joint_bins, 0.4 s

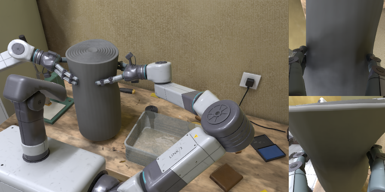R joints -27 140 40 112 36 47 162, 512 30 367, -11 97 -21, 99 11 -1, 126, tips 0 -76 145, 12 76 146, -12 77 145. L joints 145 80 -115 120 -36 44 50, 483 143 368, 34 -86 -38, 93 37 0, 126, tips 0 77 145, 12 -74 146, -12 -75 146. Torso joints 198. Camera -215 -423 895, 74 29 -61, 38 -93 2

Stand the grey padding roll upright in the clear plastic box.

158 125 119 109 122 154 162 239 128 129 129 128 127 128 128 126 129 147 90 138 100 145 136 148 238 128 127 128 128 128 128 128 128 128 128
